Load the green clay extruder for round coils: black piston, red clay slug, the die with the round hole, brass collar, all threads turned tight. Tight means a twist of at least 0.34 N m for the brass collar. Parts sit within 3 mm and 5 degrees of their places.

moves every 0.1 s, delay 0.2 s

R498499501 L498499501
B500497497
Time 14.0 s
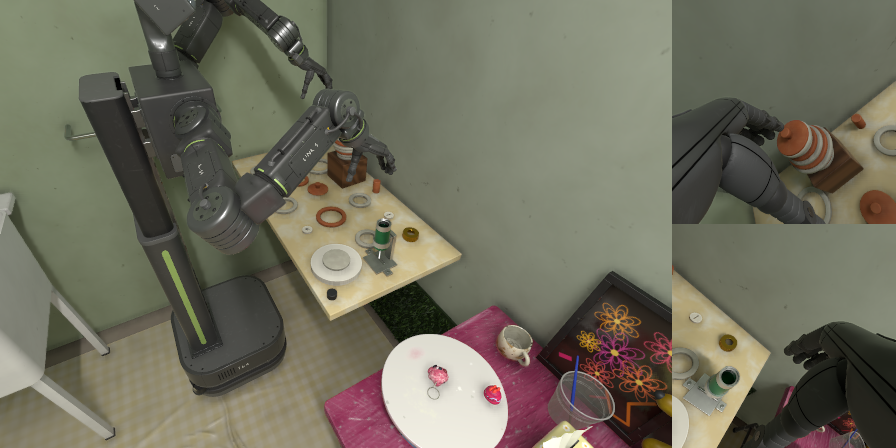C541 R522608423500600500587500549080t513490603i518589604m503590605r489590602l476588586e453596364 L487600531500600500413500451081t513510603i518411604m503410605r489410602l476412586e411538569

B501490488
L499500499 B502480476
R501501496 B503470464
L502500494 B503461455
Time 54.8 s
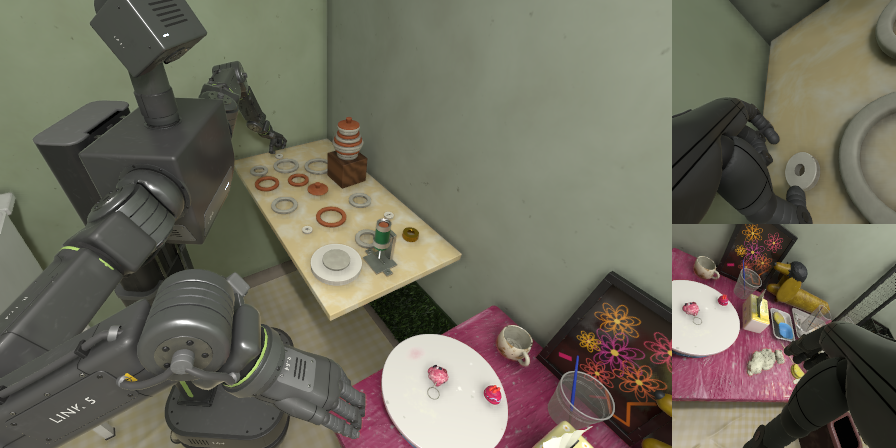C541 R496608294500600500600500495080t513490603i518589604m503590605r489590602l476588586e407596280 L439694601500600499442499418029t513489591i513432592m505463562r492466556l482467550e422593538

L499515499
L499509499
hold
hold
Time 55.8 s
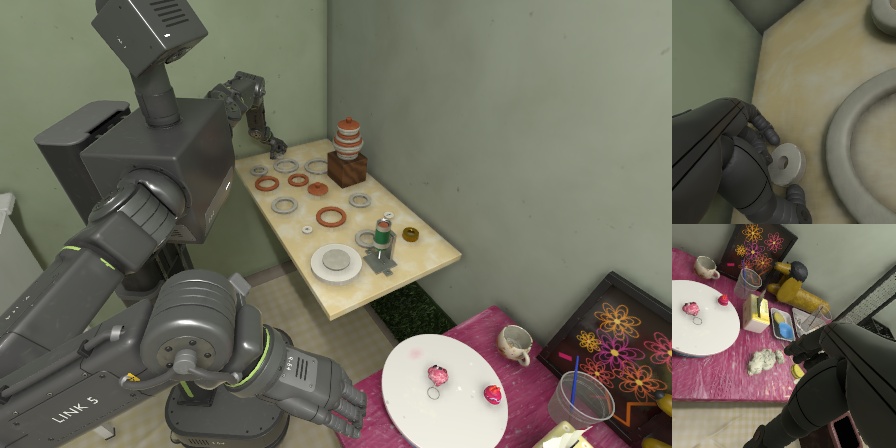C541 R496608294500600500600500495080t513490603i518589604m503590605r489590602l476588586e407596280 L439699602500600500443500418025t513487591i513435592m505463562r492466556l482467550e431599537

Lt500496498i501505498l501500498
Lm500500497l501500498
Lt501494499i501506499m500500497r500500498l501499498
Lt501493499r500500498
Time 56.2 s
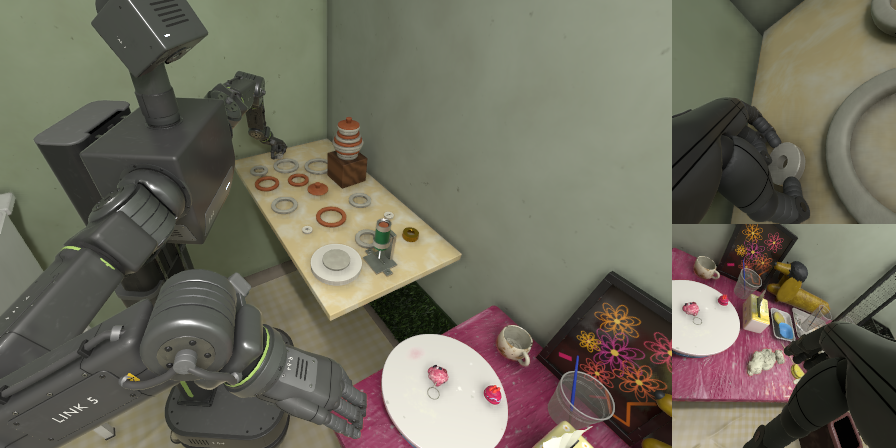C541 R496608294500600500600500495080t513490603i518589604m503590605r489590602l476588586e407596280 L439699602500600500443500418019t513482590i514438591m505463560r492466553l482467548e431599537

Li501506499m500500497r500500498l500500498
Lr500500498l500500498
Li501507498m500500497r500500498
L499497500r500500498l500500498
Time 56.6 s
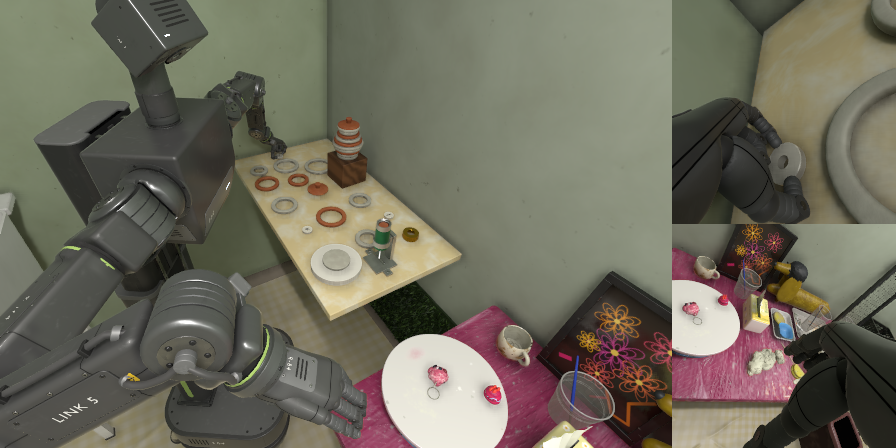C541 R496608294500600500600500495080t513490603i518589604m503590605r489590602l476588586e407596280 L439699602500600500443500418018t514482591i514438591m505463556r492466551l482466546e431599537

L499490499
L500480498500501500500t501493498m500499498r500499498l500499498e480475503
Re499498499 L505472490500504500500e472464502
L512467480500508500500
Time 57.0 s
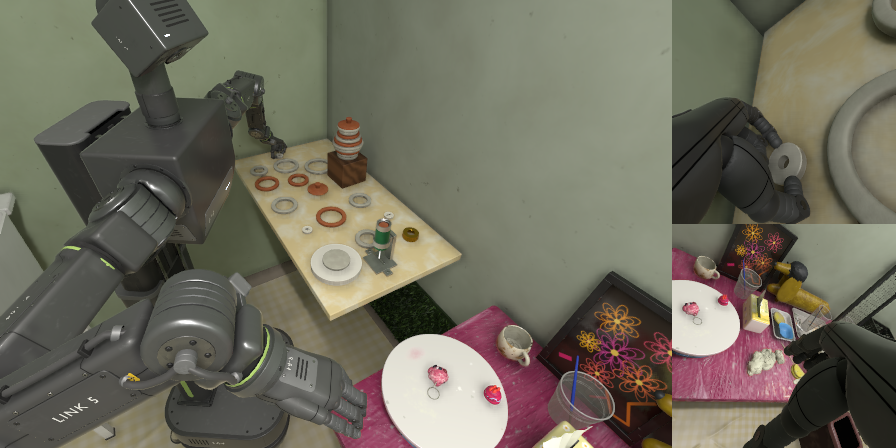C541 R496608294500600500600500495080t513490603i518589604m503590605r489590602l476588586e407596280 L439697602500600500443500418018t514482591i514439591m505463554r492466549l482466544e428596538

L523465465500514500500
L532464452500519500500r500499499
L538467442500523499500
L540469437499524499500e461476489
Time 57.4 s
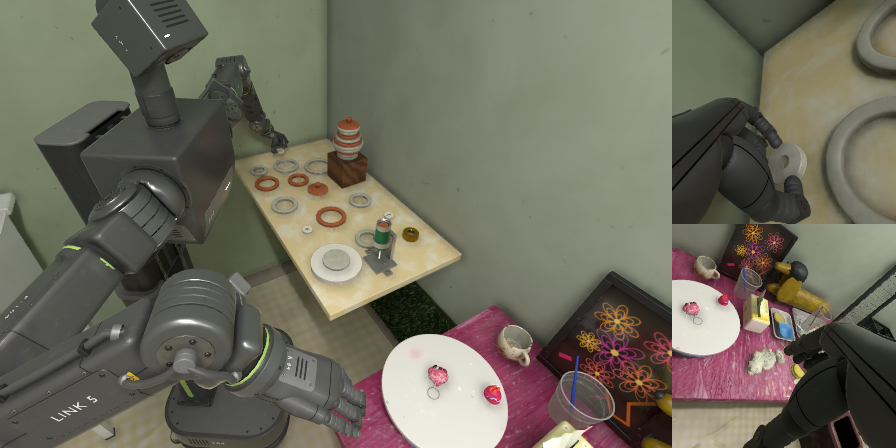C541 R496608294500600500600500495080t513490603i518589604m503590605r489590602l476588586e407596280 L444687594499600500434500424019t514482591i514439591m505462553r492465548l482465543e415581536

L540471435499523499500e451495487
L540473434499520499500e452507487
L539474431499517499500e459515488
L539475431499513500500e471517491
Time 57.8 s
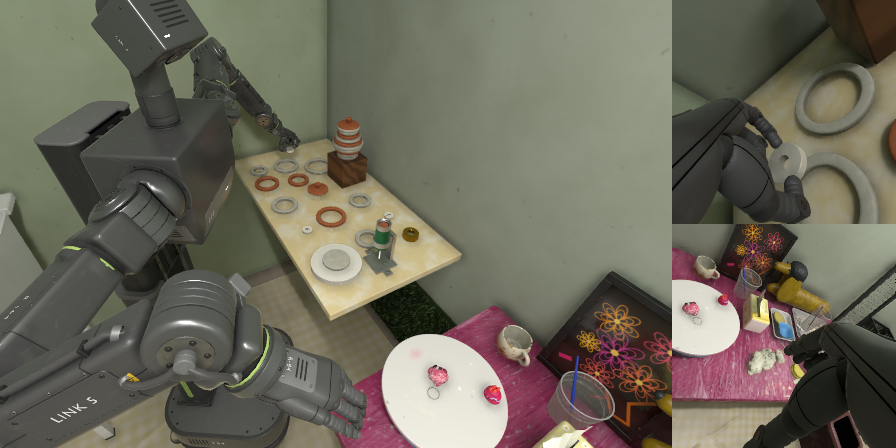C541 R496608294500600500600500495080t513490603i518589604m503590605r489590602l476588586e407596280 L459676574499600501417500445019t514482591i514439591m505462553r492465547l482465543e398577531

L538475432499509500500
L538476432499506500500
L537476432499504500500
L536477432
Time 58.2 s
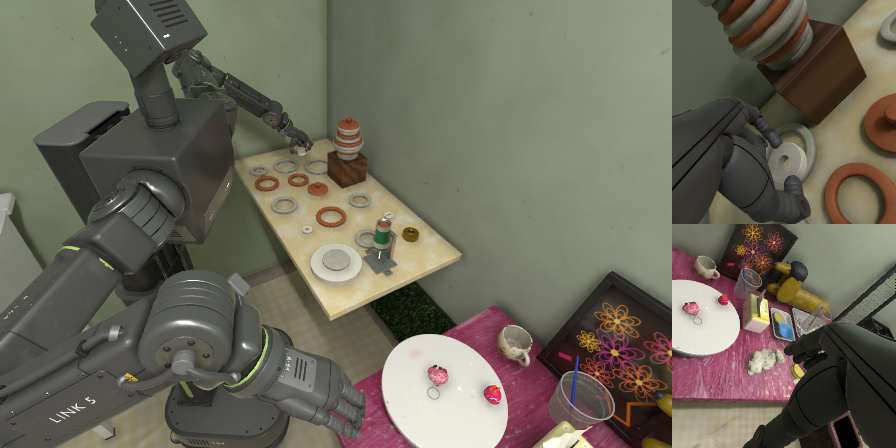C541 R496608294500600500600500495080t513490603i518589604m503590605r489590602l476588586e407596280 L471668554499600501410500457019t514482591i514439591m505462553r492465547l482465543e391582529

L536478433499502499500e522516511
L536479432500503499500e534517514
L536482432500504499500e547515514
L536485431500505500500e559511515
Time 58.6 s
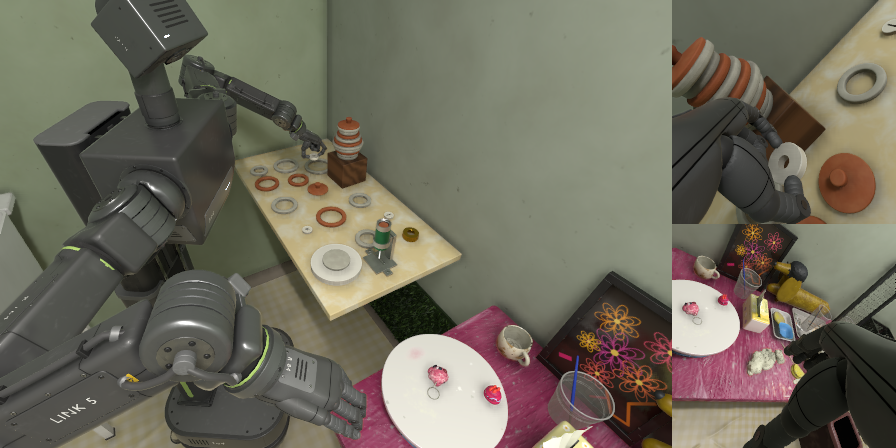C541 R496608294500600500600500495080t513490603i518589604m503590605r489590602l476588586e407596280 L487659528500600500408500460019t514482591i514439591m505462553r492465547l482465543e397589532

L536489431499507500500
L536492431499508500500
L535495430499510500500
L535497429500511500500
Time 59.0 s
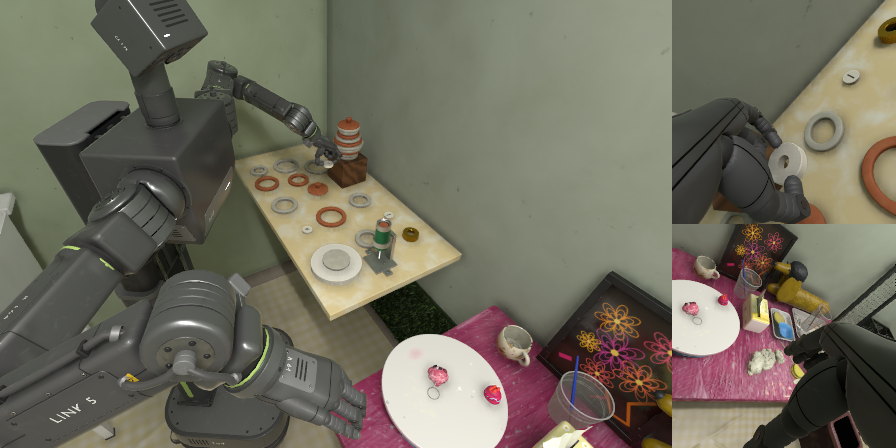C541 R496608294500600500600500495080t513490603i518589604m503590605r489590602l476588586e407595280 L499654507500600500406500465019t514482591i514439591m505462553r492465547l482465543e413592537

L535499429500512500500
L535499430500512500500e583499476
L535499430499512499500e579496467
L535499430499512499500
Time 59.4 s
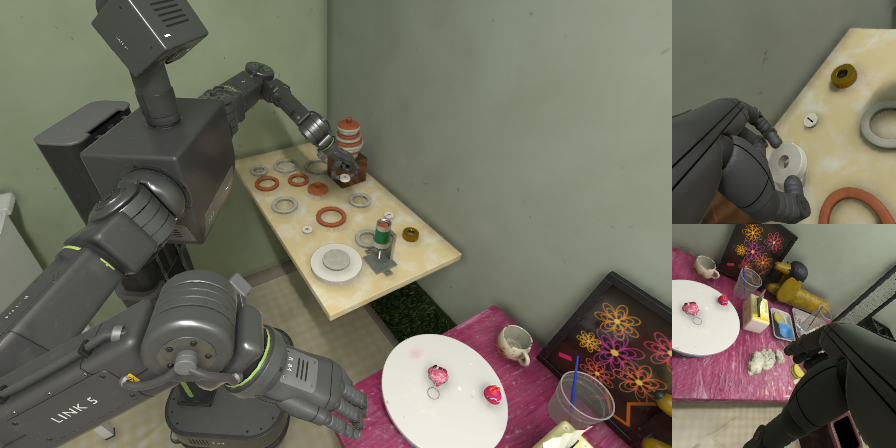C541 R496608294500600500600500495080t513490603i518589604m503590605r489590602l476588586e407595280 L514653480499600501402499479019t514482591i514439591m505462553r492465547l482465543e451593534

L534499430499512499500
L534500431499512500500
L532501436499512499500
L527503444500511499500
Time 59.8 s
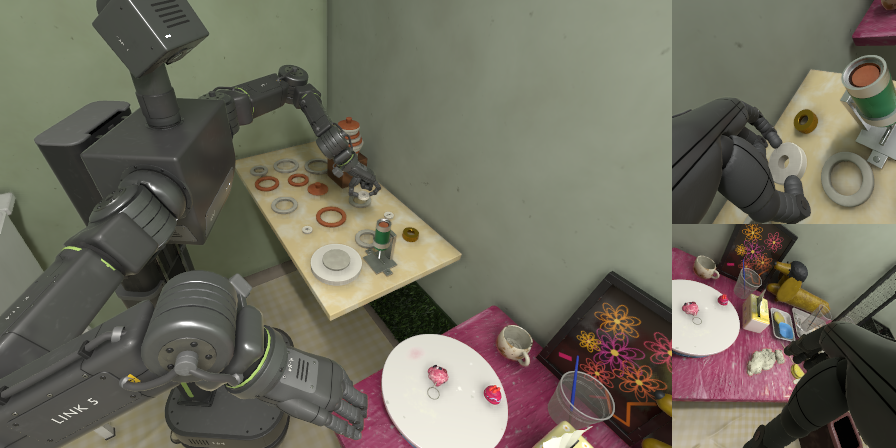C541 R496608293500600500600500495080t513490603i518589604m503590605r489590602l476588586e407596280 L528653456499600500400499493019t514482591i514439591m505462553r492465547l482465543e476592520

L519505460499509499500e526501469
L511508477499507499500
L505506491499505499500
hold
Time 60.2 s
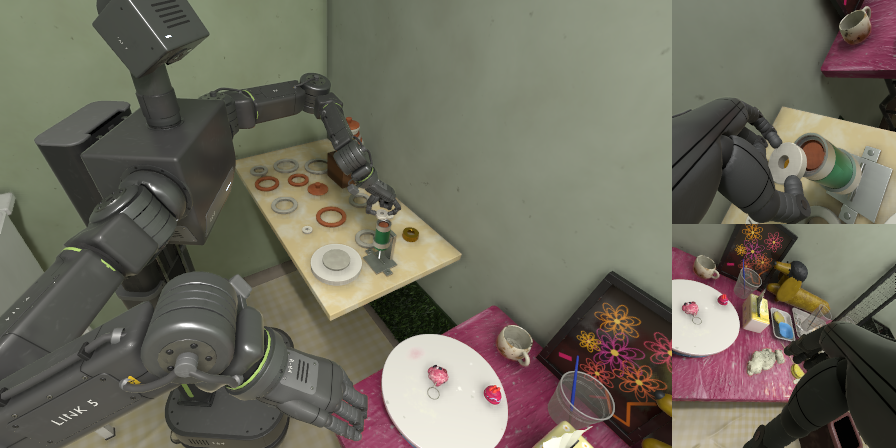C541 R496608293500600500600500495080t513490603i518589604m503590605r489590602l476588586e407596280 L538655438499600501400499506019t514482591i514439591m505462553r492465547l482465543e487593508

L500501501500501500500
hold
hold
hold
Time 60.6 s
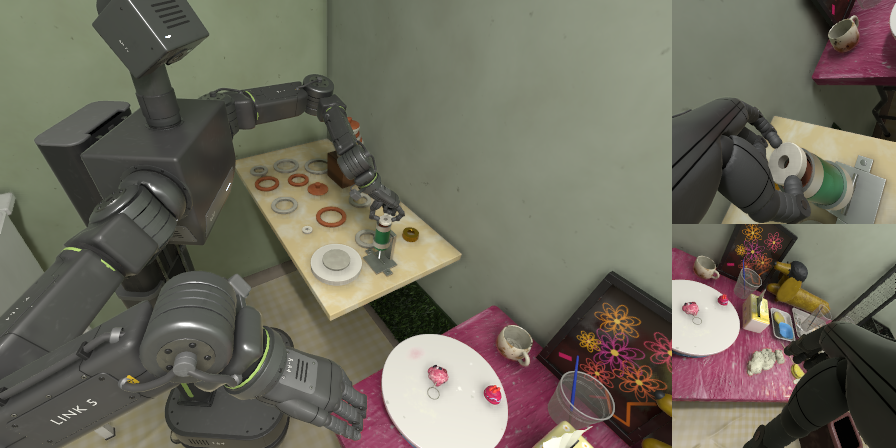C541 R496608293500600500600500495080t513490603i518589604m503590605r489590602l476588586e407596280 L539656436500600500400500509019t514482591i514439591m505462553r492465547l482465543e488593507

L498500501
L496501502
L496503502
L497504502
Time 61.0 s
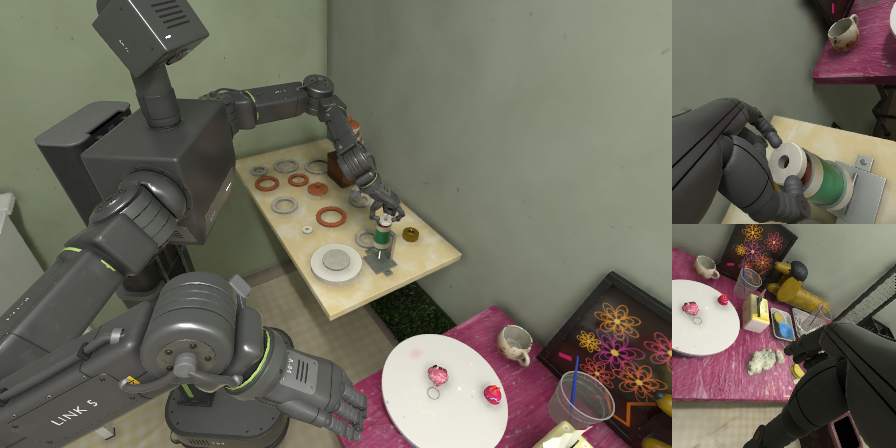C541 R496608293500600500600500495080t513490603i518589604m503590605r489590602l476588586e407596280 L538656436500600500400500509019t514482591i514439591m505462553r492465547l482465543e488593507

L498505501
L499505501
hold
hold
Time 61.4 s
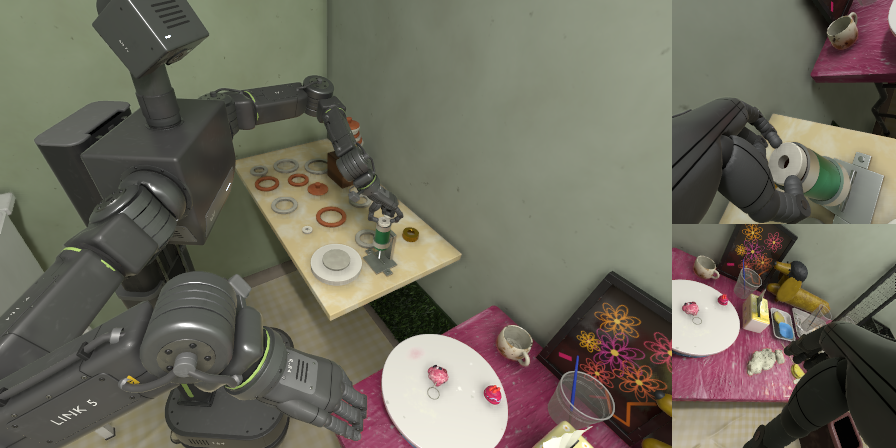C541 R496608293500600500600500495080t513490603i518589604m503590605r489590602l476588586e407596280 L538658437500600500400500509019t514482591i514439591m505462553r492465547l482465543e488594508

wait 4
L499500502
hold
hold
hold
